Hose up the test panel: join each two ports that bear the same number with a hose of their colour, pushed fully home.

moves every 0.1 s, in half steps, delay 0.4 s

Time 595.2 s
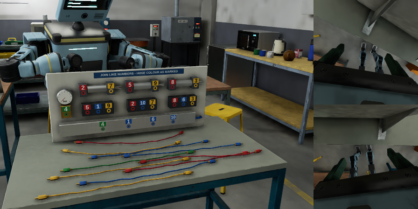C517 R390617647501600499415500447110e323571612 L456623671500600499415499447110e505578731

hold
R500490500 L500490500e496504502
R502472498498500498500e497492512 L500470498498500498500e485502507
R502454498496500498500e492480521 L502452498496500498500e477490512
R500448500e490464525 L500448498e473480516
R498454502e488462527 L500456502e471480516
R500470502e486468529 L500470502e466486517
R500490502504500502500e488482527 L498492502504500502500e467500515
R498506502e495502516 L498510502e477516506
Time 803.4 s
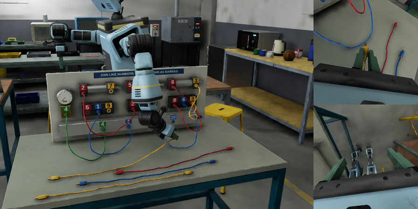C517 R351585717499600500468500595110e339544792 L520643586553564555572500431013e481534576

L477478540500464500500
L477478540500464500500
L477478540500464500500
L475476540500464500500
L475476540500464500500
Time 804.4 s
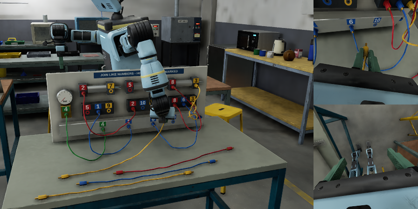C517 R351585717499600500468500595110e339544792 L506630608506565576600500493014e481522578

L473484556500472500500
L475492558500482502500
L480496548500492502500
L487500535
L494500520
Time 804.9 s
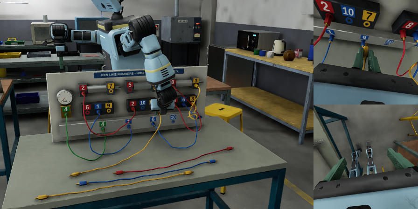C517 R351585717499600500468500595110e339544792 L499624621480564574597500526014e483517580

hold
L500500500
hold
hold
hold
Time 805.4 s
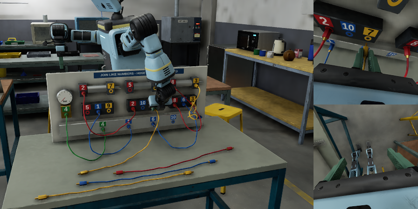C517 R351585717499600500468500595110e339544792 L495623631476564573595501532014e484516581

L499502508502504500500
L497502516504508500500
L497500516504508500500
L497500514
L495500514
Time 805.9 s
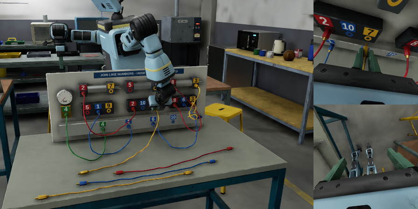C517 R351585717499600500468500595110e339544792 L495624631476564573595500531014e484516581

L495500512
L495500512
L495500516502498502500
hold
L495500516
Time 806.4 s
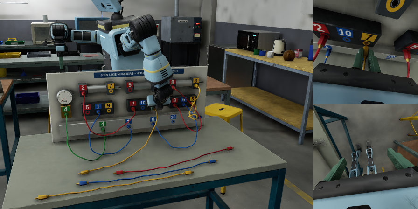C517 R351585717499600500468500595110e339544792 L494624635479563575596500527014e483517581

L495500512502500500500
hold
hold
hold
hold
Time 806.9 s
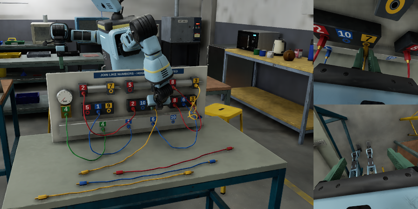C517 R351585717499600500468500595110e339544792 L494624636478563575596500527014e484517581

hold
L492500521504498502500
L487498533508498505500
L484498541510498505500
L480496546512498505500
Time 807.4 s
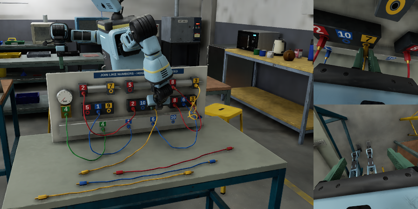C517 R351585717499600500468500595110e339544792 L494624636479562575596500527014e484517581

L480496548
L480496548510498505500
L480496548
hold
hold
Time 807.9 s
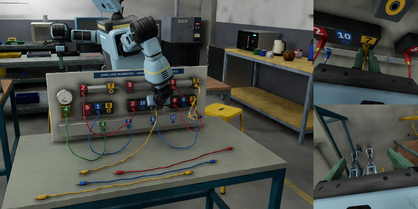C517 R352585716499600500468500595110e339544792 L494624637478561576596501527014e484518580

hold
L480496546
L480496548
L480496550
L482496547
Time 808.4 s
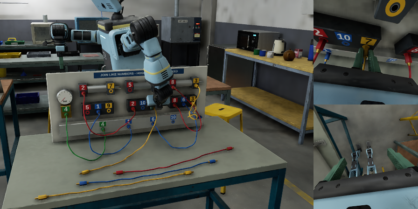C517 R352585716499600500468500595110e339544792 L493624638478561576596501527014e484518580

L487498529506498501500
L495498512500500498500
L500500502496500498500
L500500496496500498500
L502502496
hold
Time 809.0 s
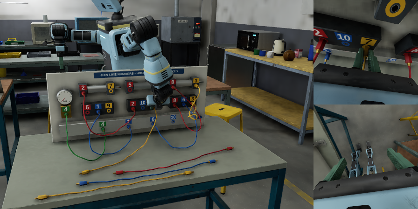C517 R352585717499600500468500595110e339544792 L493624638478561576596501527014e484517581

hold
hold
L500502498500500500512
L500502500
L500500502
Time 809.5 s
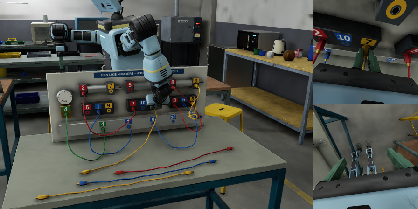C517 R351585718499600500468500595110e339544792 L493624638479563575596500527014e484517581

L500498498
L506486482
L509474463500498500500
L508470434500488500500
L501472412500476500500
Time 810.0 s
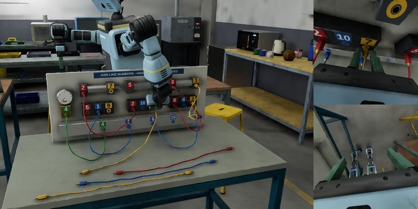C517 R351585717499600500468500595110e339544792 L493624638479563575596500527026e484517581

L492484405500468498500
L484496410500464498500
L477506420500462500500
L472510425498460500500
L466512427498460500500
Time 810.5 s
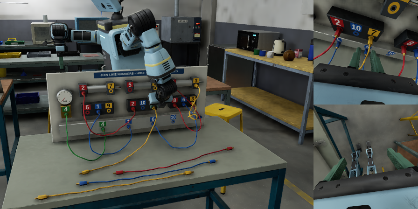C517 R351585717499600500468500595110e339544792 L494617621470563572592500539026e482511583

L462516431500462500500
L455520434500462498500
L451522438498462498500
L447522439498462500500
L445524441498462500500
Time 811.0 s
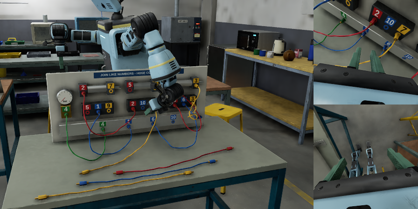C517 R351585717499600500468500595110e339544792 L487619599447563556572499569026e485514582

L443526443498462500500
L443526443498462498500
L443524443498462498500
L443524441498462500500
L445526441498462500500
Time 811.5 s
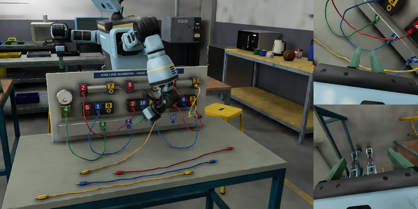C517 R351585717499600500468500595110e339544792 L473625582430563534543499590026e487518581

L445526441498462500503
L445524443498462500500
L445524443498460498500
L443526443498460498500
L445526441498462500500
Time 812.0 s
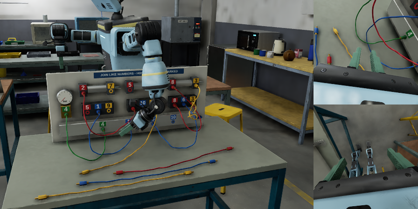C517 R351585717499600500468500595110e339544792 L457632566423564507508499600026e489522581

L445524439498462500500
L445524441498462500500
L452522452498468500500
L461518459500472500500
L471512467500478500500
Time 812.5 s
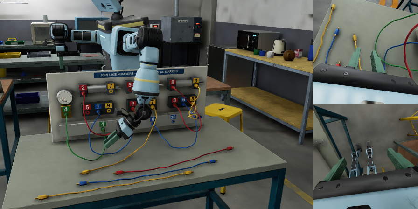C517 R351585717499600500468500595110e339544792 L441638550426564478471500596029e490528580

L480508476498484498500
L489504487
L496502496500498500500
L500500500
hold
